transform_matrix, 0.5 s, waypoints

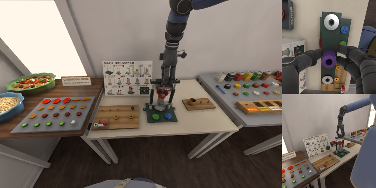R 626 -67 273, 0 0 -100, -98 -19 0, 30, tips 0 -26 176, 15 26 178, -15 26 178. Head 8 42. Camera 138 8 586, 74 10 -67, 14 -99 0
matrix: 0.191 -0.982 0.004 0.626 -0.982 -0.191 0.003 -0.067 -0.002 -0.005 -1.000 0.273; gripper: 0.030; thumb: 0.000 -0.026 0.176; index: 0.015 0.026 0.178; middle: -0.015 0.026 0.178
head: 0.139 0.730

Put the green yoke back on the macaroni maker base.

matrix: 0.191 -0.982 0.004 0.626 -0.982 -0.191 0.004 -0.068 -0.003 -0.005 -1.000 0.260; gripper: 0.016; thumb: 0.000 -0.008 0.170; index: 0.015 0.013 0.174; middle: -0.015 0.012 0.173
